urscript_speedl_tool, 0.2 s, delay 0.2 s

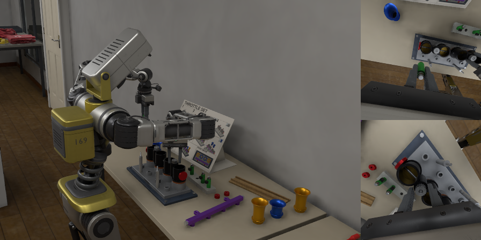R -9 785 1710, 0 100 1, -100 0 -2, 35. L -158 645 1901, 0 100 0, 48 0 -88, 17. Base. Camera 931, 1 33 95, 100 -2 0

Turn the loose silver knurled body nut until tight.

speedl(in_tool([0.000, 0.000, 0.000, -0.01, 0.01, 1.29]), a=5) # right
rq_move(250) # right
speedl(in_tool([0.000, 0.000, 0.000, 0.00, 0.00, 0.00]), a=5) # left
rq_move(255) # left
set_base([0.000, 0.000, 0.00])
